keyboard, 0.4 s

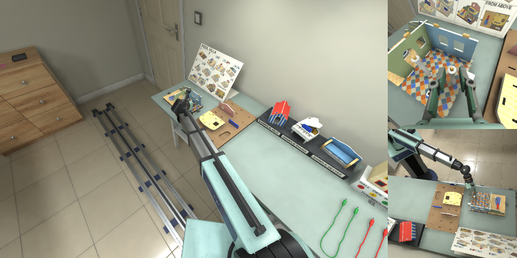R -18 731 840, 28 57 77, 94 0 -34, 27. Base. Camera 789, 0 77 64, 100 0 0

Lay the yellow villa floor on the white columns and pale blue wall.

> a4 r2 s10
